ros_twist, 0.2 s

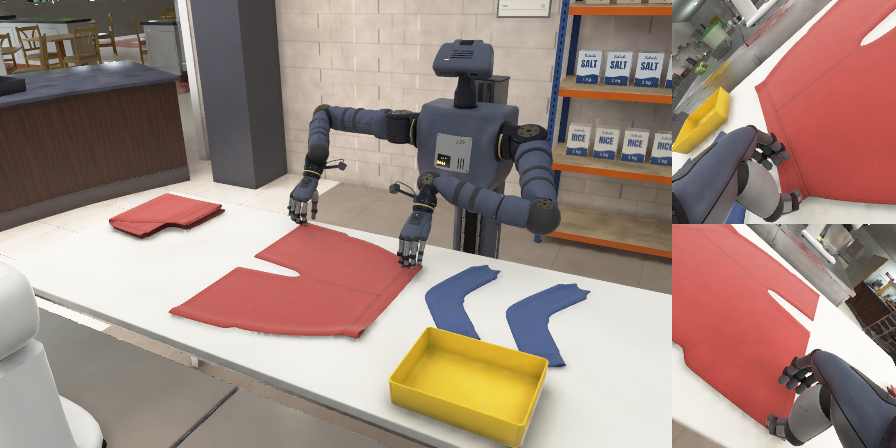R 432 -355 38, 0 0 -100, 99 13 0, 42, tips 15 18 124, 21 75 125, 4 75 125, -12 76 122, -28 78 109. L 493 65 37, 0 0 -100, -99 -13 0, 42, tips 15 -18 124, 21 -75 125, 4 -75 125, -12 -76 122, -27 -77 109. Base. Camera 1731 788 783, -72 -57 -41, -61 79 -4

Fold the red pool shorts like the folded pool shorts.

right_twist: {linear: {x: 0.000, y: -0.001, z: -0.006}, angular: {x: 0.00, y: 0.00, z: 0.00}}
right_gripper: {position: 0.042}
right_thumb: {thumb_x: 0.000, thumb_y: 0.000, thumb_z: 0.000}
right_index: {index_x: 0.000, index_y: 0.000, index_z: 0.000}
right_middle: {middle_x: 0.000, middle_y: 0.000, middle_z: 0.000}
right_ring: {ring_x: 0.000, ring_y: 0.000, ring_z: 0.000}
right_little: {little_x: 0.000, little_y: 0.000, little_z: 0.000}
left_twist: {linear: {x: 0.000, y: 0.000, z: -0.006}, angular: {x: 0.00, y: 0.00, z: 0.00}}
left_gripper: {position: 0.042}
left_thumb: {thumb_x: 0.000, thumb_y: 0.000, thumb_z: 0.000}
left_index: {index_x: 0.000, index_y: 0.000, index_z: 0.000}
left_middle: {middle_x: 0.000, middle_y: 0.000, middle_z: 0.000}
left_ring: {ring_x: 0.000, ring_y: 0.000, ring_z: 0.000}
left_little: {little_x: 0.000, little_y: 0.000, little_z: 0.000}
cmd_vel: {linear: {x: 0.000, y: 0.000}, angular: {z: 0.00}}
